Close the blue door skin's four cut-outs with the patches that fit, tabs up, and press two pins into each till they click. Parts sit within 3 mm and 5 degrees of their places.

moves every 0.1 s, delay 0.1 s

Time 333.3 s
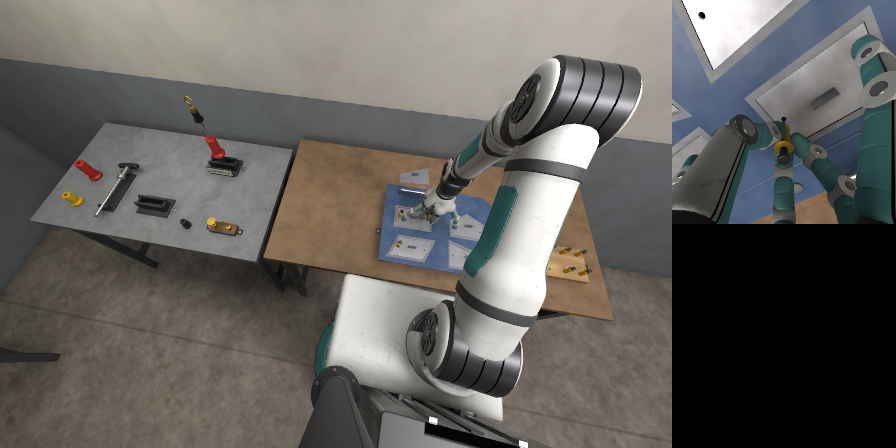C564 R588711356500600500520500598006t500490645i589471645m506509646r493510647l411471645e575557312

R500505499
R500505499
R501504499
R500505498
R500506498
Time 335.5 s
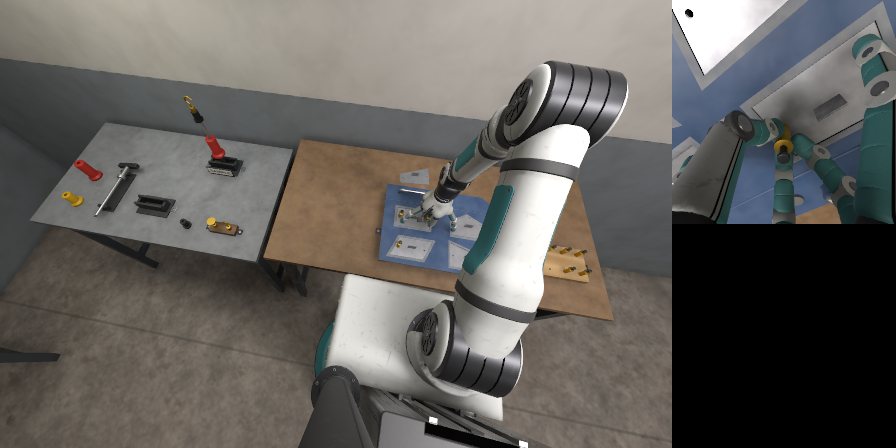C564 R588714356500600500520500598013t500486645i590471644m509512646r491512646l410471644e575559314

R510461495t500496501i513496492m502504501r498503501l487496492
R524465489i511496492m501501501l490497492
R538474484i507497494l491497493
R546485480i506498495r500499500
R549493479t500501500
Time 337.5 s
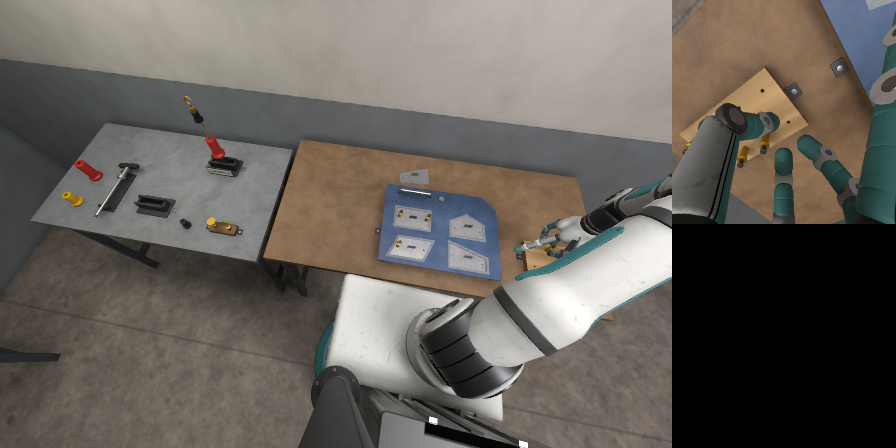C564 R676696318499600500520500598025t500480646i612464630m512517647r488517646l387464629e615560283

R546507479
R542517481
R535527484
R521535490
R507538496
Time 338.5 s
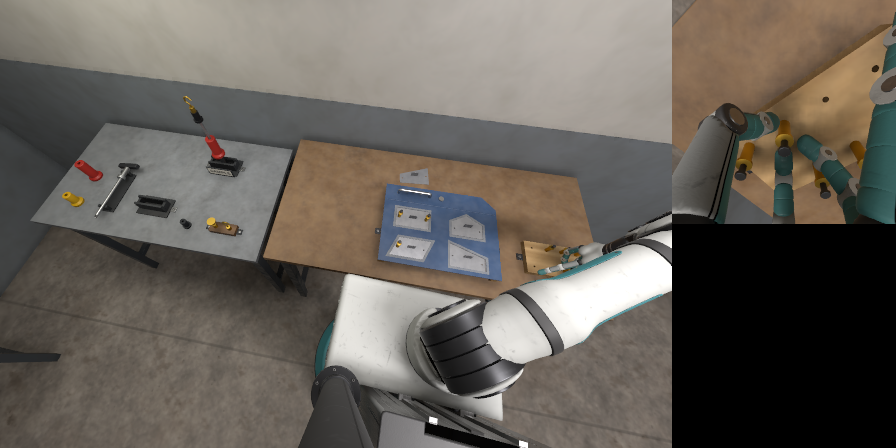C564 R701718307500600500520500598025t500480646i612464630m512517647r488517646l387464629e632586279

hold
hold
hold
R498499499
R497499499
R497498500
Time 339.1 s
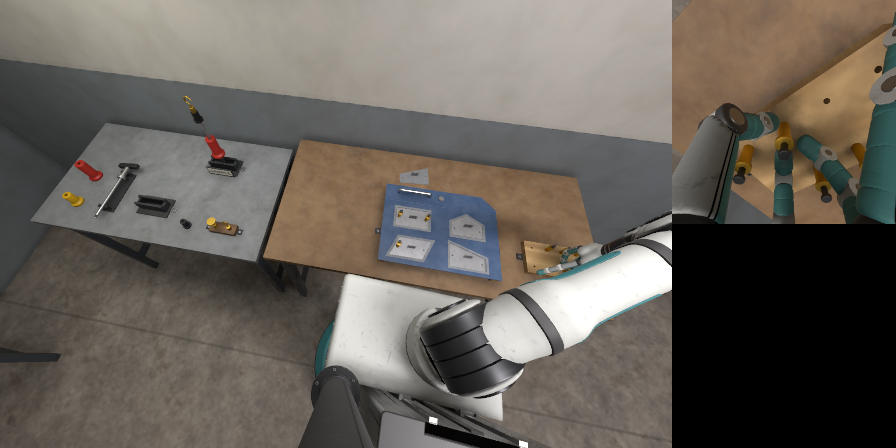C564 R701718307500600500520500598025t500480646i612464630m512517647r488517646l387464629e632587279

hold
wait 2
R499500499t500503500m498497500r502498500
R499501498t500505500m497496500r503497500
R499501498m497496500r503496500
Rt500505500m497495500r503496500
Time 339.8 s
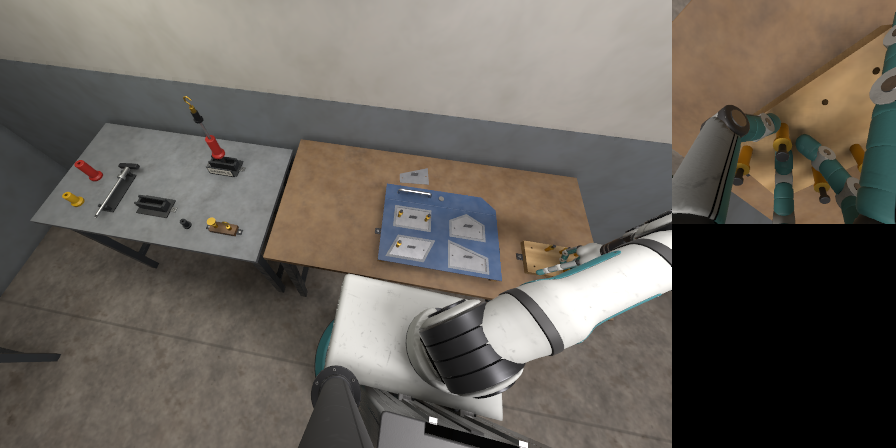C564 R701719307500600500520500598021t500482646i612464630m511515647r489515647l387464629e632587279

Rt500505500m497495500r503496500
Rt500505500m497495500r503496500
Rt500505500m496495500r503496500
Rt500506496m496495496r504495496l501500501
Rt500519486i498501502m488485487r511485488l505501504
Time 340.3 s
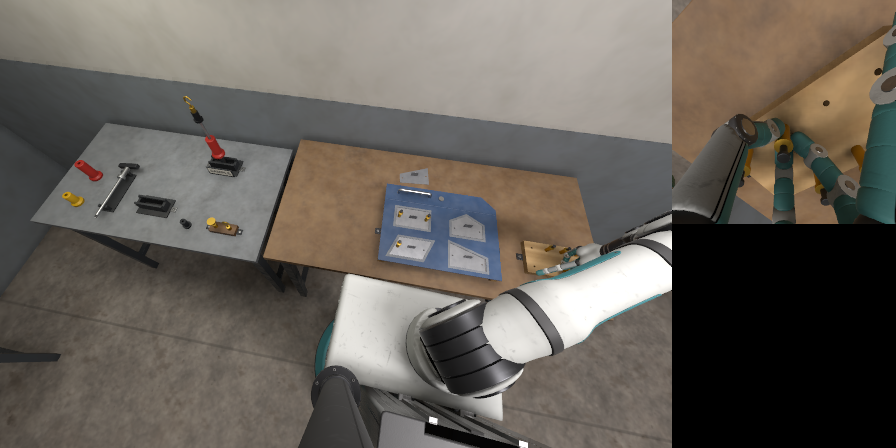C564 R701719307500600500520500598010t500488647i612464630m508510648r492511648l387464629e632587279

Rt500530475i495502504m482477477r517477478l506502505
Rt500532472i493502506m481475475r518475476l506502505
Rt500531474i493502506m482476476l506502505
R499497500i495501504l506502505
R499489500t500530475i497501502m481476477l506502504
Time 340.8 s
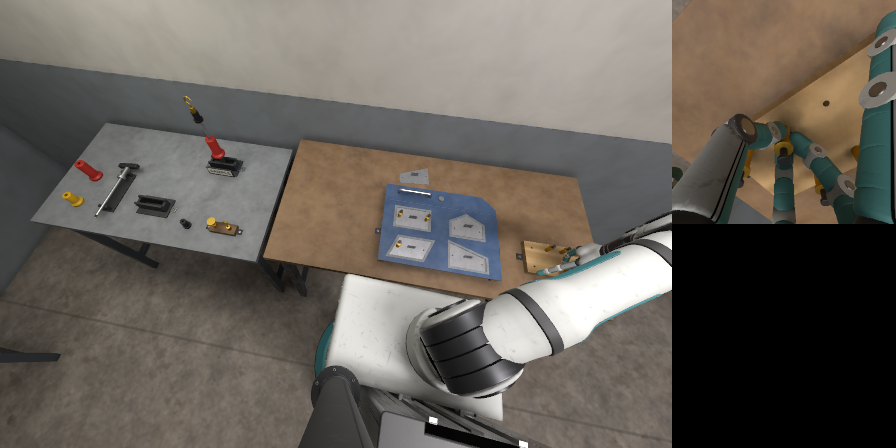C564 R701719307500600500520500598006t500490645i604466637m507508646r493510646l394466635e632587279

R497479500i497501502l506502504
R490468500l506502504
R480463502i497501502l507502504
R464469505i497501502l507502504
R451480506
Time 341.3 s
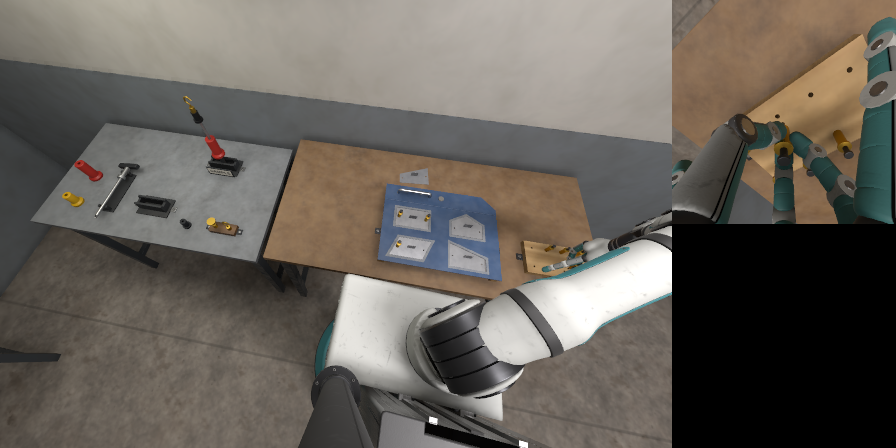C564 R697707308500600500520500598006t500490645i600468640m507508646r493510646l403468641e627576278

R445490507m481477476l505502503
R444495507
R444498508
R444499508
R443499507
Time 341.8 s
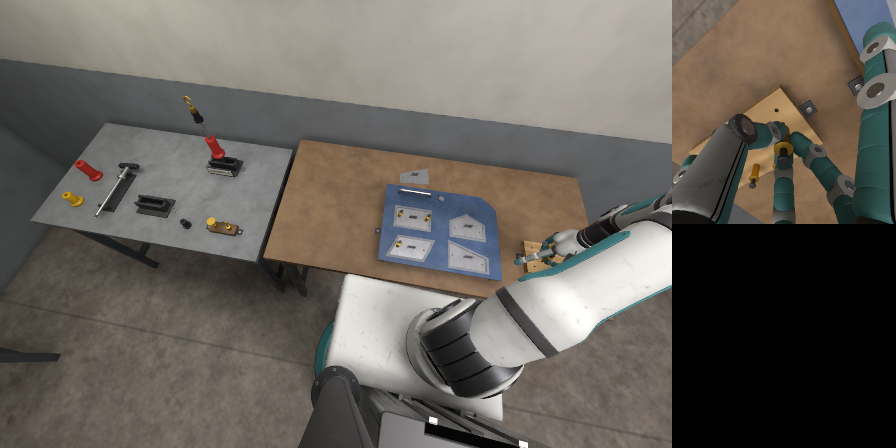C564 R670702312501600500520500598006t500490645i597468642m507508646r493510646l410471645e614559282

R443498507
R444498507
R444499507
R444499507
R444499507
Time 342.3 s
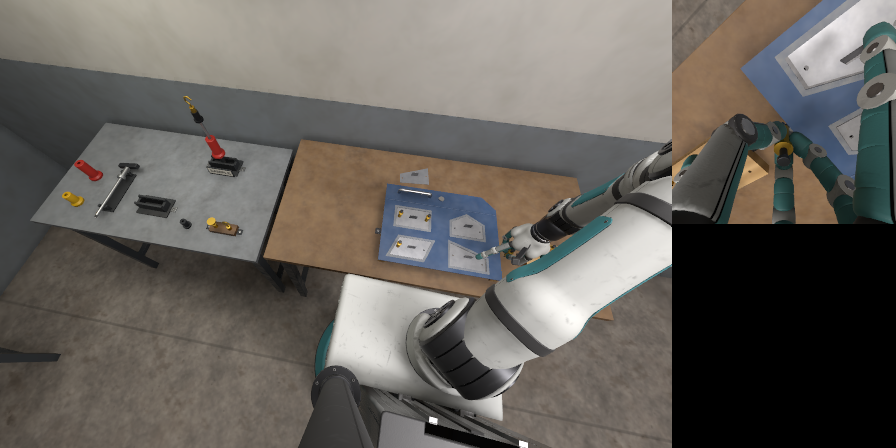C564 R640702317501600500520500598006t500490645i597468642m507508646r493510646l410471645e601550286

R444499507
R444499507
R444499507
R444500507
R445500508
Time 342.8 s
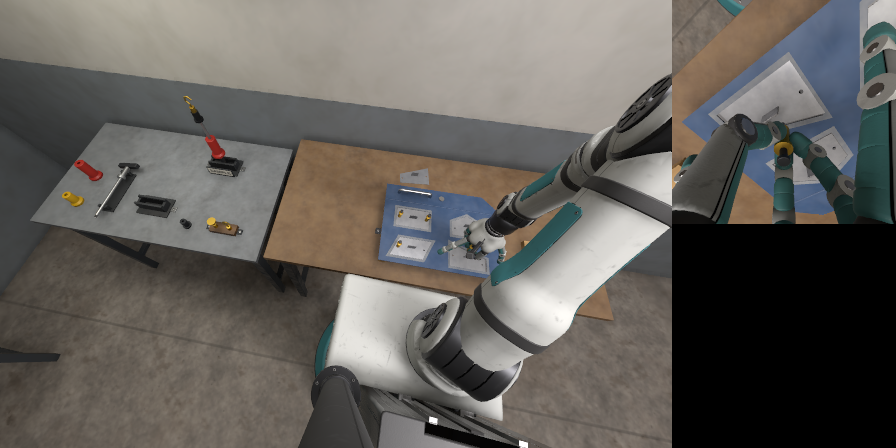C564 R610702322501600500520500598006t500490645i597468642m507508646r493510646l410471645e587544292

R446501508
R450505506
R458510505t500529476m480477477r519475476
R475514503
R491516501
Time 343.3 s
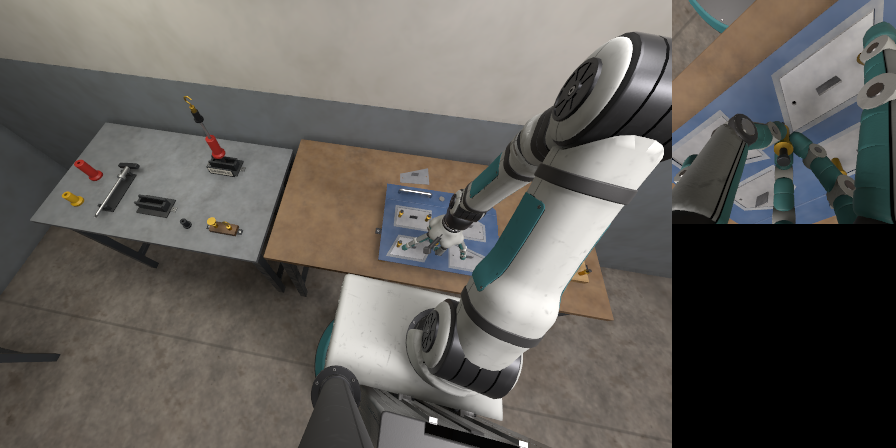C564 R583704326501600500520500598006t500490645i597468642m507508646r493510646l411471645e573544299

R500512499
R501506499
hold
hold
hold
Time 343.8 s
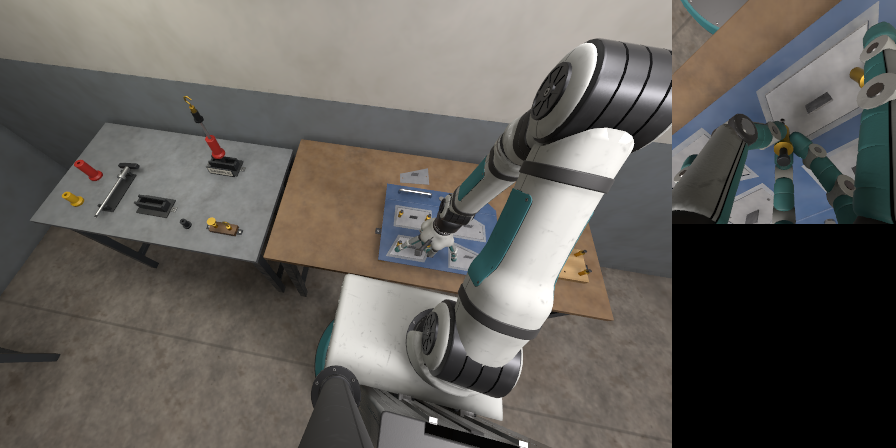C564 R580709327500600500520500598006t500490645i597468642m507508646r493510646l411471645e573548304

hold
hold
R502500499
R503500499
hold
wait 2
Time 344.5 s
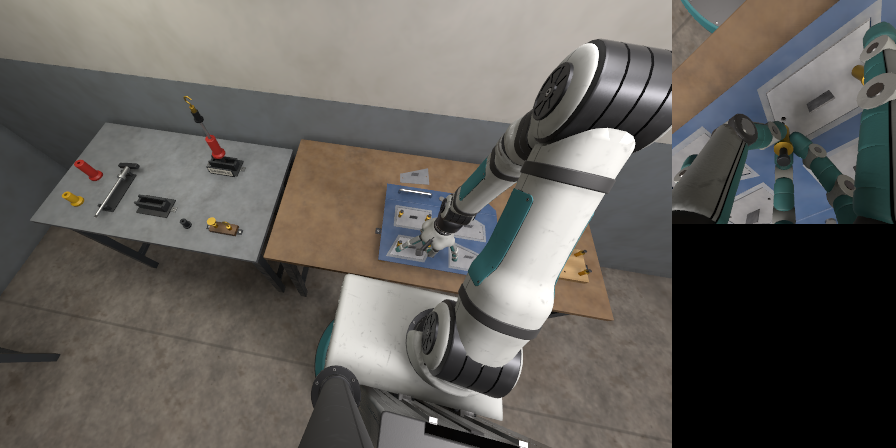C564 R581709327500600500520500598006t500490645i597468642m507508646r493510646l411471645e573548304

R500500499
R500501500m480478477r519475475
R500503500
R500504499
R500505499
R501505499
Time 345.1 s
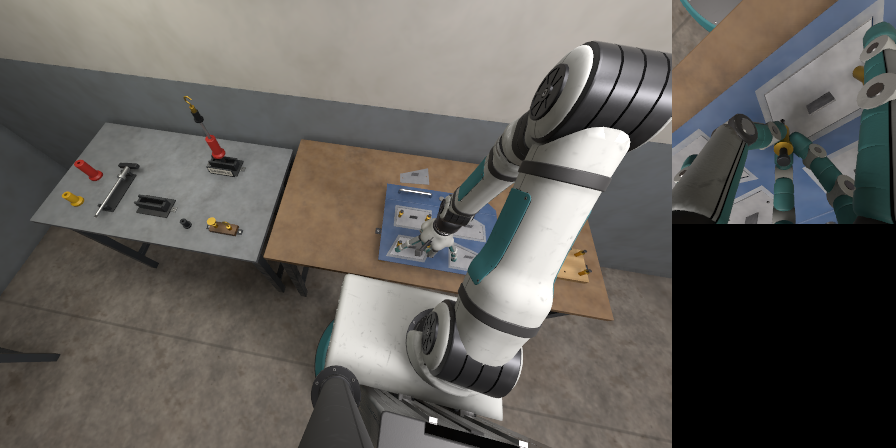C564 R581711327500600500520500598006t500490645i597468642m507508646r493510646l411471645e574549305

R501505499
R500505498
R500505498
R500506499
R500506499
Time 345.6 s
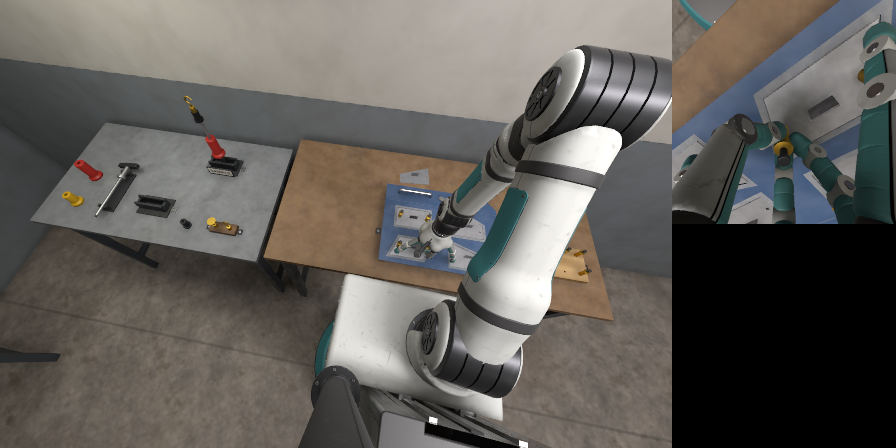C564 R581714327500600500520500598006t500490645i597468642m507508646r493510646l411471645e574551307

R500506499
R501508498
R501509498t500528478m479478477
R500508499
R500506499t500530475m482476477r518476478
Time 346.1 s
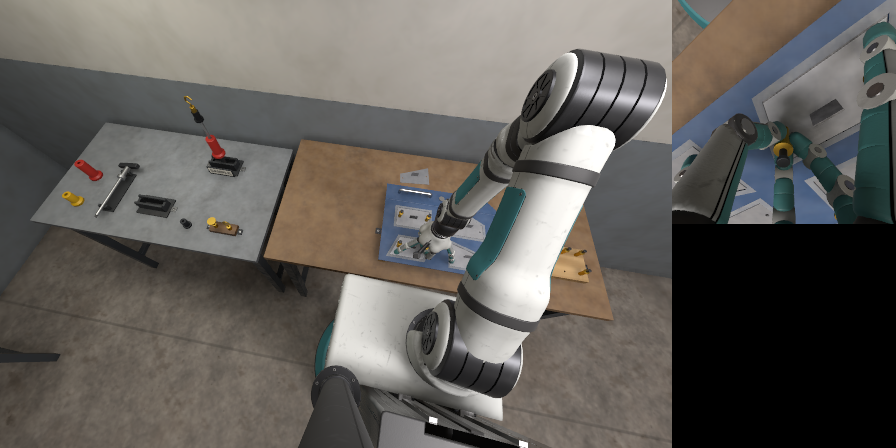C564 R581716327500600500520500598006t500490645i597468642m506508646r493510645l411471645e575553309

hold
hold
R500503499t500517489m490487490r510487490
R500500499t500499500m499500500r500499500
R500500499m500501500r499500500
hold
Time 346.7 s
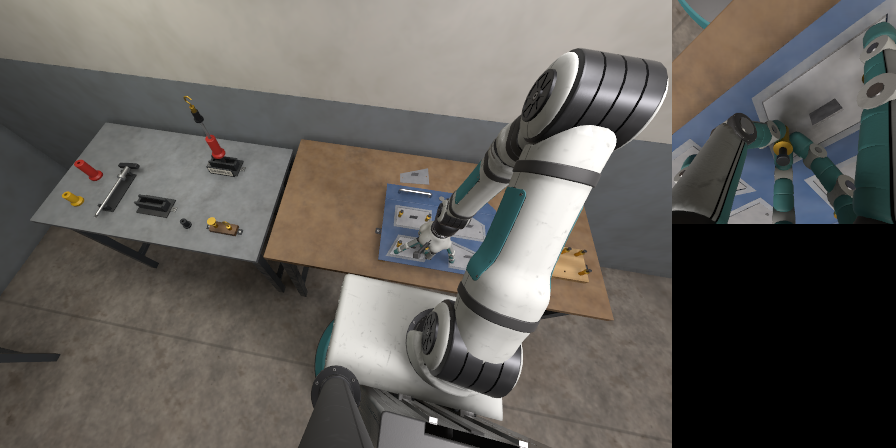C564 R581715327500600500520500598008t500488646i597468642m507509646r492510646l411471645e575553309

Rt500500499m500501499r500501499
R501499499
R501490499t500496499i501500499m503504499r498504499l498499499
R501480499t500492500i508497494m505508500r496506500l488496493
R504468499t500491501i510497493r497505501l484495490
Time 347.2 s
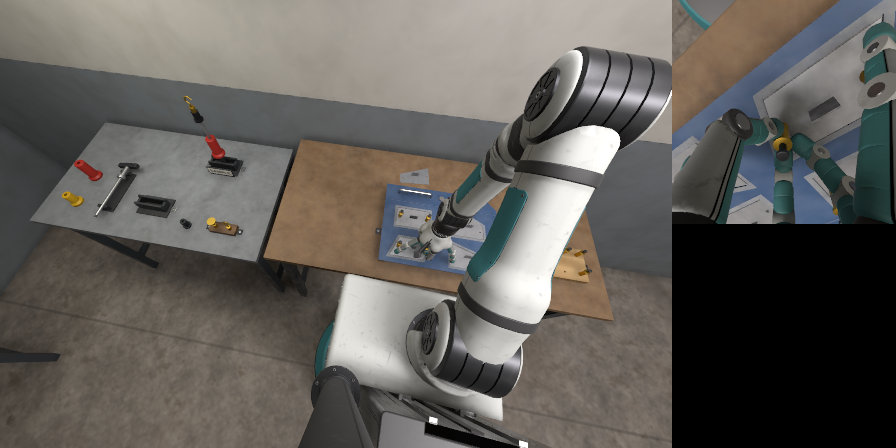C564 R581713327500600500520500598016t500484645i597468641m509512646r490513645l409471645e575552307

R510461498t500495501i511497492m503504501l484495489
R525465499t500499501i508497493m501501501r500501501l489496491
R540474500i505498495m500500501l492497493
R549484500i504499496l494498495
R553492500
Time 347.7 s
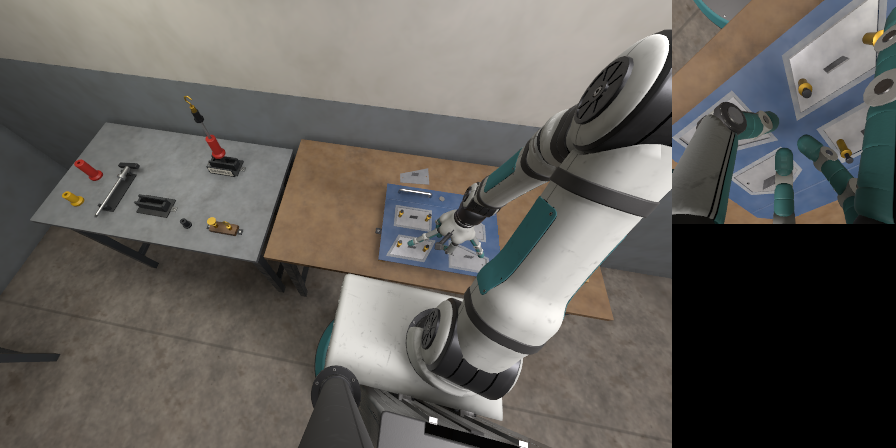C564 R594697327500600500520500598026t500479646i608465633m513517647r488517647l390464631e576540293

R554497499500500500500i502499498
R554499500i502499498
R553500500
R553500499i504499496
R553499499
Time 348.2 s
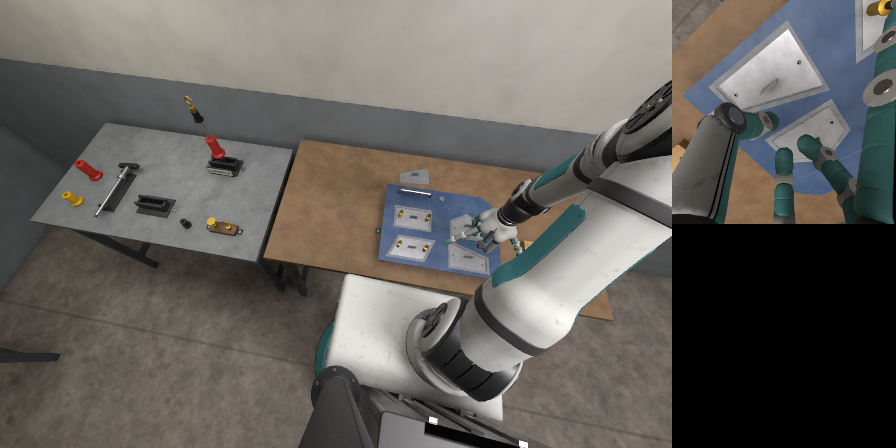C564 R622696327499600500520500598026t500479646i608465633m513517647r488517647l387463629e589544289

R553499500
R553500500i502499498
R553500500
R553499500
R552499500
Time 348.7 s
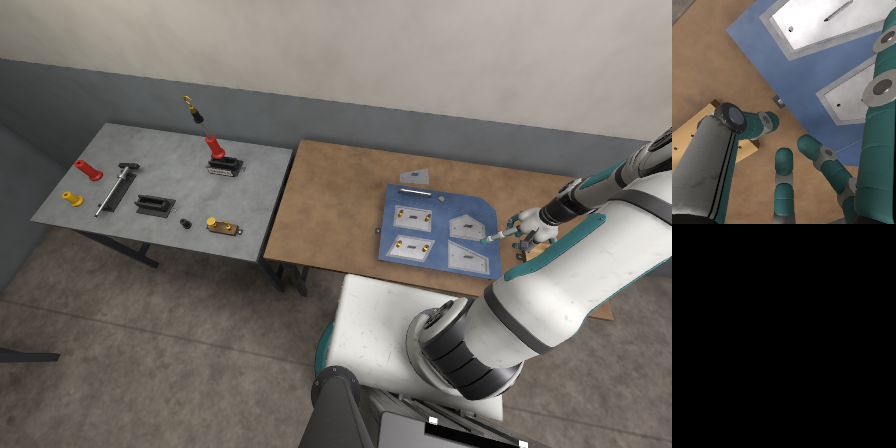C564 R650696327499600500520500598026t500479646i608465634m513517647r488517647l387463629e602551288

R552499499i504499496
R552500499
R552503500i503499498
R551507500i505499496
R546517500i504499496
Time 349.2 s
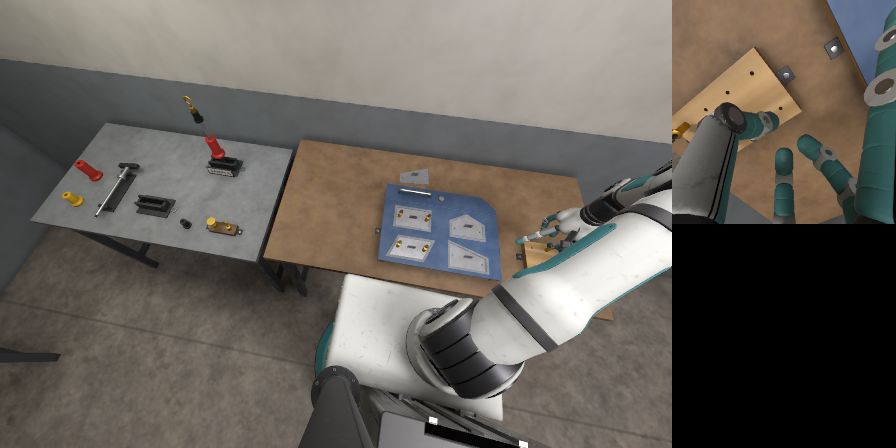C564 R679697327499600500520500598026t500479646i609464633m513517647r488517647l387463629e615563287

R539527500
R523536500
R508538499
R499530500
R498520500
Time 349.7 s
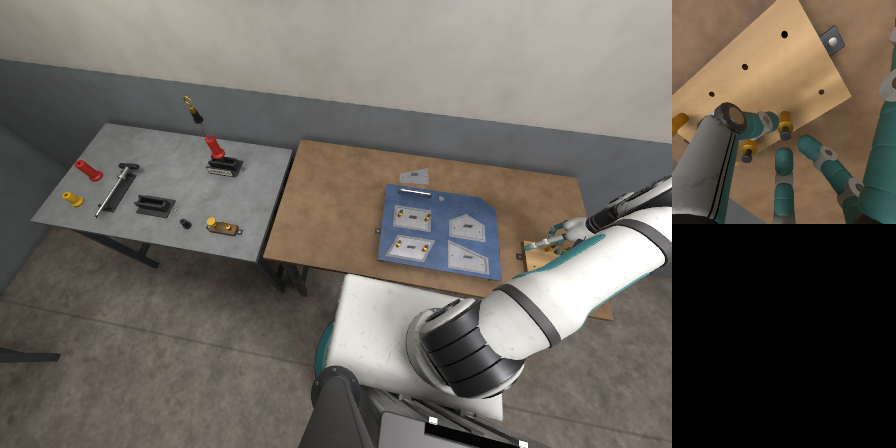C564 R693714326499600500520500598026t500479646i612464629m513517647r488517647l387463629e626583288

R499511500
R499505499
hold
hold
hold
R499499500
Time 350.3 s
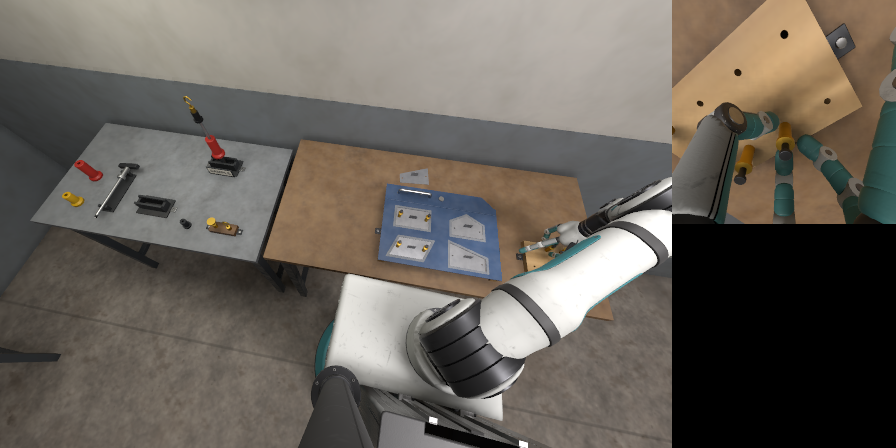C564 R693718327500600500520500598026t500479646i612464629m513517647r488517647l387463629e627587289

hold
Rt500503500m498497500r502497500
R498500499t500504500m497496500r503496500
R498501499t500505500m497496500r503496500
Rt500505500m496495500r503495500
Rt500505500m496495500r503495500
Rt500505500m496495499r503495499
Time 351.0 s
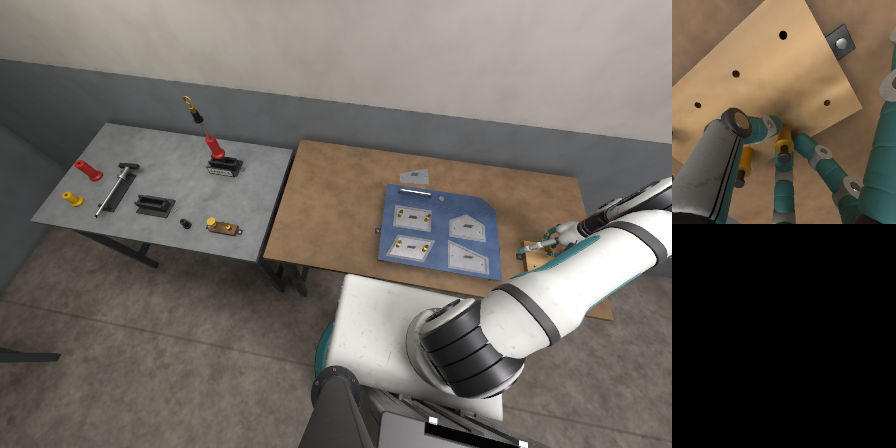C564 R692719327500600500520500598016t500484646i612464629m509513647r491513647l387463629e627588289

Rt500505500m496495499r504495499
Rt500506496m496494496r504495496
Rt500519487i496501504m489485488r511485488l503501503
Rt500530475i494502505m483476477r517477478l506502505
Rt500532472i494502505m481475475r519475476l507502506
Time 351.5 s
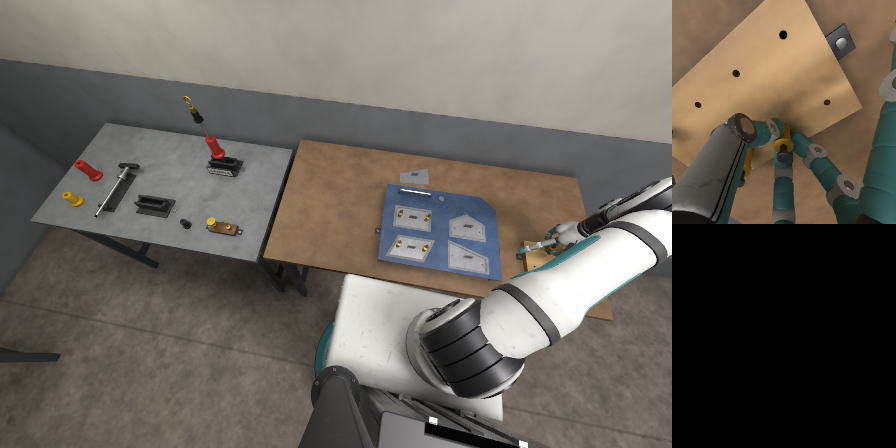C564 R693719327500600500520500598007t500488646i612464630m507509647r493509647l388463630e627588289

Rt500531473i494502505m482476476l506502505
Rt500530474i494502505l506502505
Rt500530475i494502504l506502505
Ri494502504m481476476l506502504
R497498499i494502504l503501502
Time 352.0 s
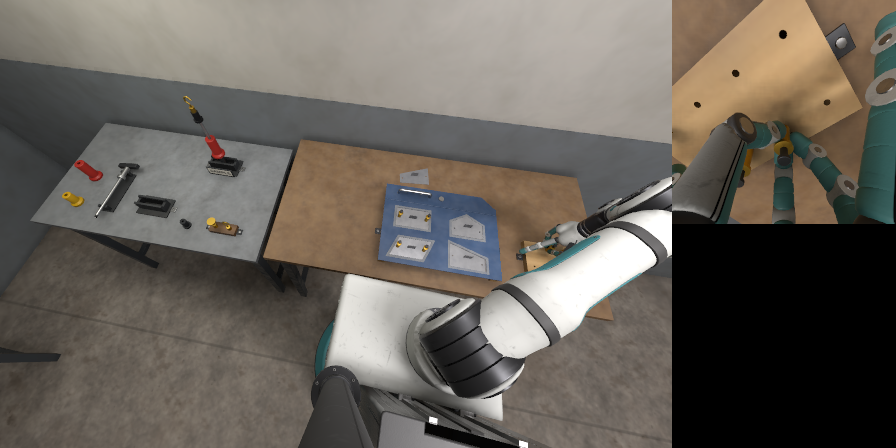C564 R693719327500600500520500598006t500489645i602467638m507508646r493509646l397466638e627588289

Ri493502504
Ri493502504l503501502
hold
Ri496501502
R499497499
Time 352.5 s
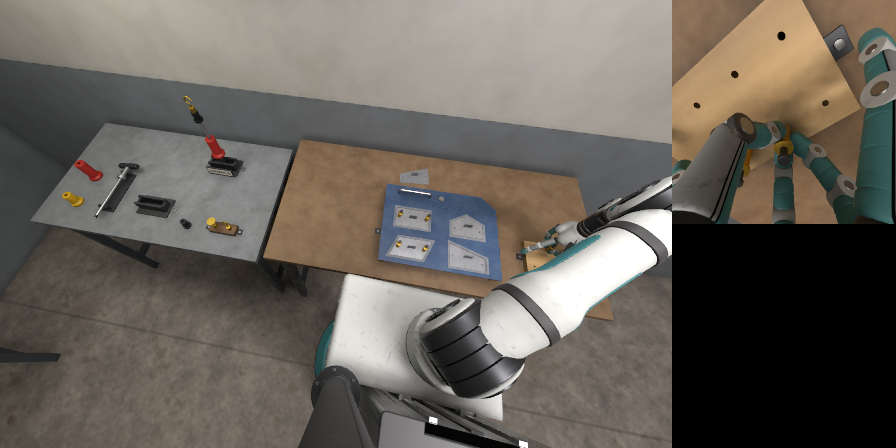C564 R692719327500600500520500598006t500489645i593470643m507508646r493509646l402468641e627587289

R499489499i497501501
R497480499
R488472501500499500500
R477469505
R463476509500498500500
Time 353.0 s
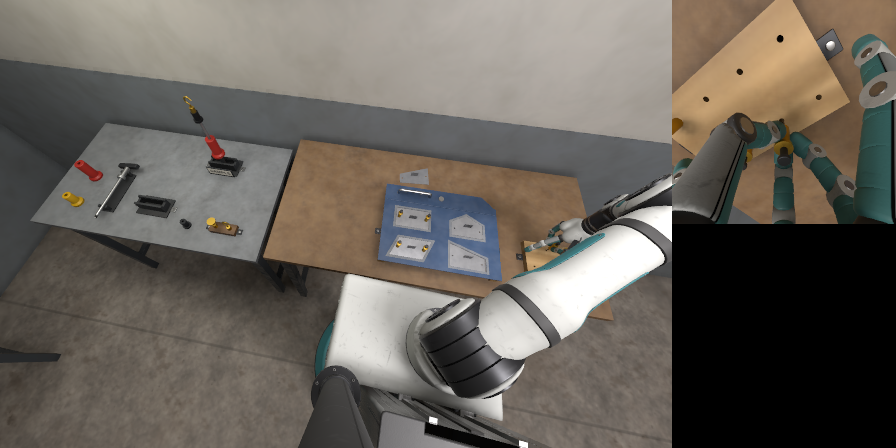C564 R690712327500600500519500598006t500489645i589471645m507508646r493509646l403469642e624581289

R454486511500496500500
R449493512500496500500
R448496512500496500500
R447498512500495501500
R448499512500495501500
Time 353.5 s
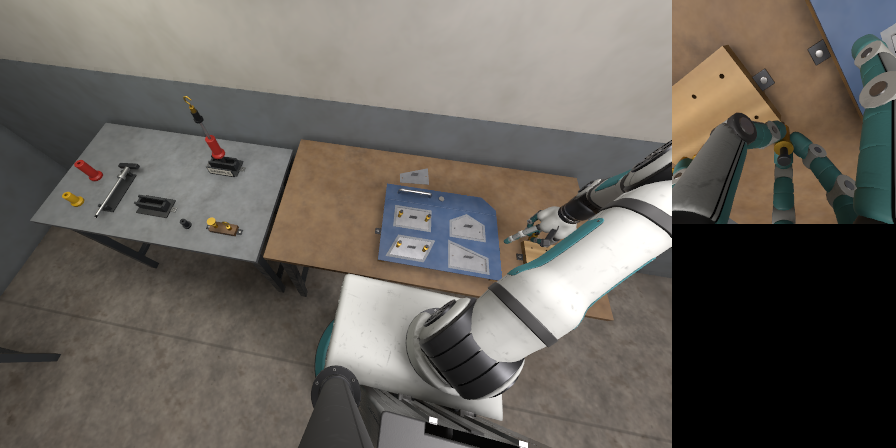C564 R667705333501600500513499599006t500489645i589471645m507508646r493509646l403469642e613566292

R448499512500495500500
R448499512500496500500
R448499512500496501500t500529476m480477476r519476476
R449499512500495501500
R449499512500495500500
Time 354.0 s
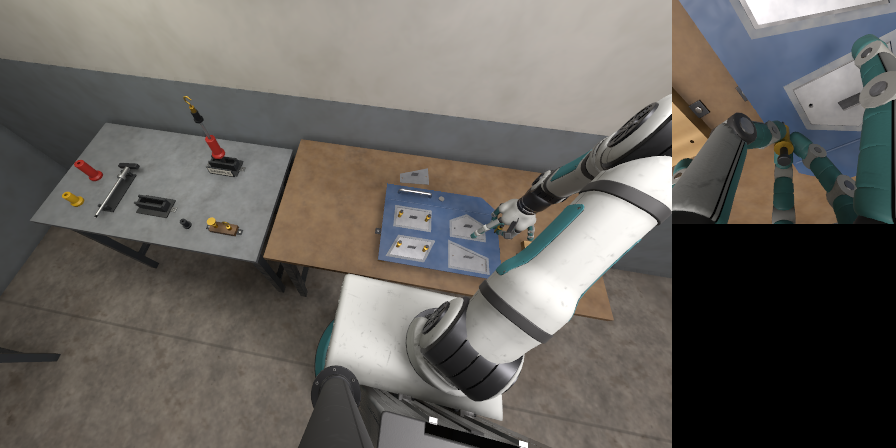C564 R640705340500600500505500600006t500489645i589471645m506508646r493509646l403469642e601558298

R450499511500496500500
R453500510
R460502509500499501500
R475507506500499501500
R490511502
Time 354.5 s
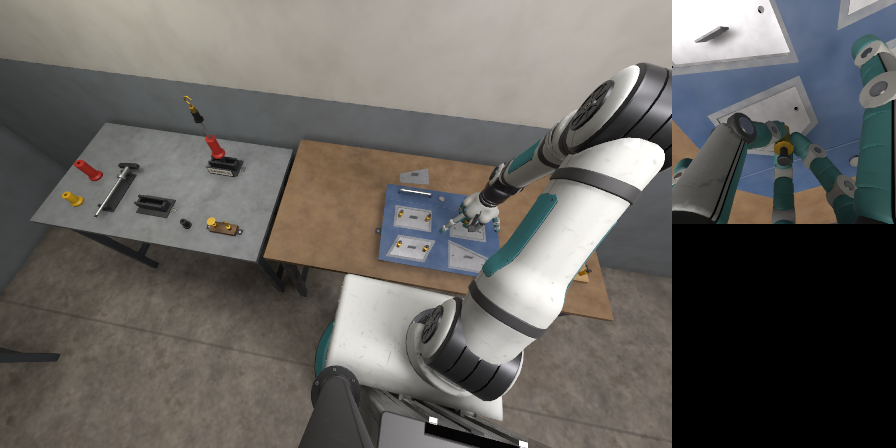C564 R615705347501600500499500600006t500489645i589471645m506508646r493509646l403469642e588554303

R499510499
R501506499
hold
hold
hold
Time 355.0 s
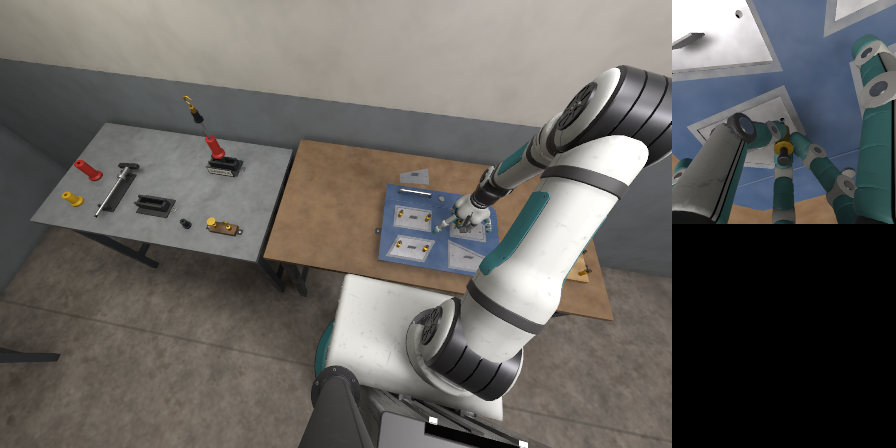C564 R612709348500600500499500600006t500489645i589471645m506508646r493509646l403469642e588557306

hold
hold
R501500499m480477476r520476475
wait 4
R500501500
R501503500
R501504500
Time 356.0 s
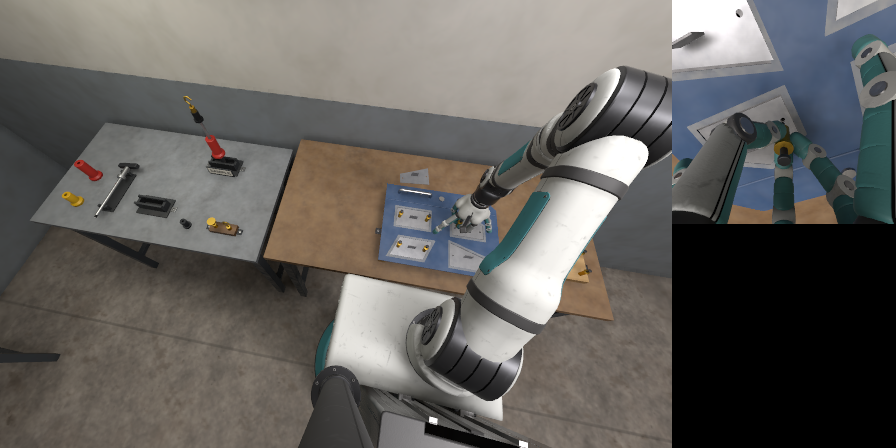C564 R613710348500600500499500600006t500489645i589471645m506509646r493509646l403469642e589557306

R500504500501500500500
R500505499
R500505499
R500505499
R500505499
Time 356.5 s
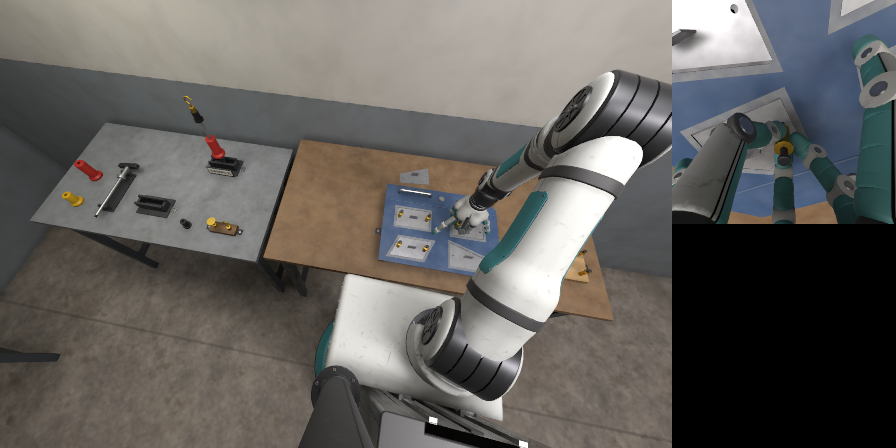C564 R613713348500600500499500600006t500489645i589471645m506509646r493509646l403469642e590559308

R500505499
R500506499
R500506499
R499507499
R499509498
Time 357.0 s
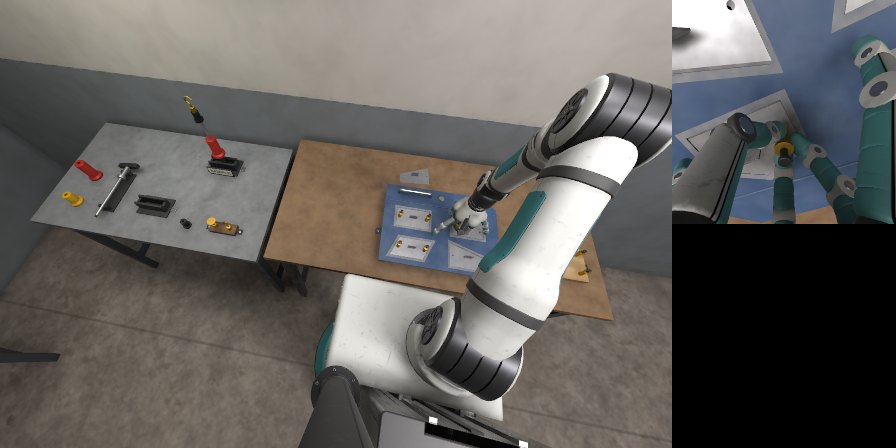C564 R613715349500600500499500600006t500490645i589471645m506508646r493509646l403469642e590561309

R500509499
R500506499t500530475m482476476r518475477
hold
hold
R499503499t500517489m490487490r510487490
R499500499t500501500m499500500r501500500
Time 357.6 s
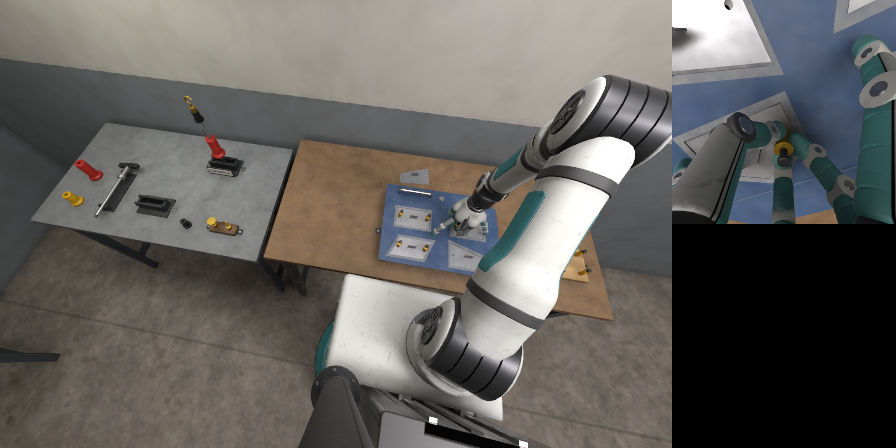C564 R613716349500600501499499600005t500489645i589471645m506508646r493509646l403469642e591562310

R500500499t500499500m500501500r500501500
hold
Rt500500499m500500499r500500499
R500498499t500500499m500501499r500501499
R500490499t500496499i502500499m503504499r497504499l499500499
